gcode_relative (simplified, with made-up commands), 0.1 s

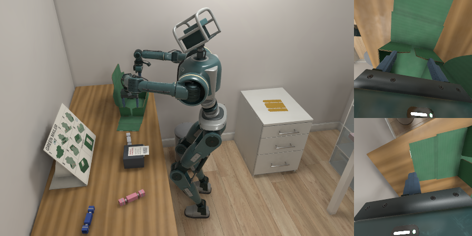R 537 -437 92, 1 2 -100, -14 99 2, 0. L 493 -30 92, 1 -1 -100, 99 11 1, 81. Base. Camera -89 1559 1119, 13 -81 -56, -99 -16 -1

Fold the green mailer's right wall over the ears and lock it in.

T1 G91 G1 X0.6 Y-3.8 Z-19.1
T2 G91 G1 X0.0 Y0.0 Z0.0 A0.0 B0.0 C0.0 S82.2
